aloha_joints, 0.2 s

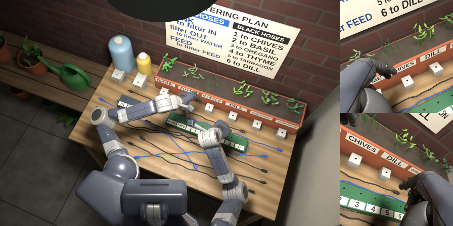R joints -13 59 -37 93 7 -116 47, 492 46 1055, 0 0 -100, 100 0 0, 72, tips 15 -12 123, 15 105 124, 6 44 74, -10 40 66, -21 39 60. L joints 58 77 -66 109 63 -80 64, 520 192 1083, 8 -37 -93, -98 -21 0, 96, tips 15 12 123, 23 -106 124, 6 -106 125, -10 -40 66, -21 -39 60. Torso joints 591. Base. Camera -24 -114 2372, 33 27 -91, 61 -79 -2
[1.010, 1.349, -1.159, 1.904, 1.101, -1.389, 1.112, 1.00, 0.015, 0.012, 0.123, 0.023, -0.106, 0.124, 0.006, -0.106, 0.125, -0.010, -0.040, 0.066, -0.021, -0.039, 0.060, -0.225, 1.023, -0.643, 1.626, 0.131, -2.017, 0.829, 0.75, 0.015, -0.012, 0.123, 0.015, 0.105, 0.124, 0.006, 0.044, 0.074, -0.010, 0.040, 0.066, -0.021, 0.039, 0.060, 0.591, 0.000, 0.000, 0.000]

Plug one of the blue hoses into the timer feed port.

[0.997, 1.342, -1.162, 1.900, 1.090, -1.382, 1.121, 1.00, 0.015, 0.007, 0.123, 0.024, -0.099, 0.125, 0.006, -0.101, 0.125, -0.010, -0.041, 0.067, -0.021, -0.039, 0.060, -0.202, 1.012, -0.641, 1.629, 0.133, -2.002, 0.812, 0.71, 0.015, -0.007, 0.124, 0.015, 0.101, 0.125, 0.006, 0.044, 0.074, -0.011, 0.040, 0.066, -0.021, 0.039, 0.060, 0.591, 0.000, 0.000, 0.000]
